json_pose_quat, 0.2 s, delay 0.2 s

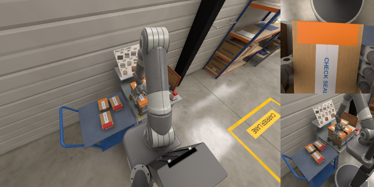R 452 -88 268, -19 1 -98, -5 100 2, 108, tips 0 -69 176, 30 63 178, 0 63 178, -30 63 178. Base. Camera 5 127 1080, 51 -24 -82, -42 -91 0
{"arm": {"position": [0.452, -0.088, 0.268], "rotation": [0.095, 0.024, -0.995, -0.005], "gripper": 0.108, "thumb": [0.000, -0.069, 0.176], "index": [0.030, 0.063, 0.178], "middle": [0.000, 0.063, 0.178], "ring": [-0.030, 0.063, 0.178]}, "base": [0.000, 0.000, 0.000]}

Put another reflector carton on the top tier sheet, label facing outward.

{"arm": {"position": [0.452, -0.088, 0.267], "rotation": [0.095, 0.024, -0.995, -0.007], "gripper": 0.115, "thumb": [0.000, -0.073, 0.175], "index": [0.030, 0.067, 0.178], "middle": [0.000, 0.067, 0.178], "ring": [-0.030, 0.067, 0.178]}}
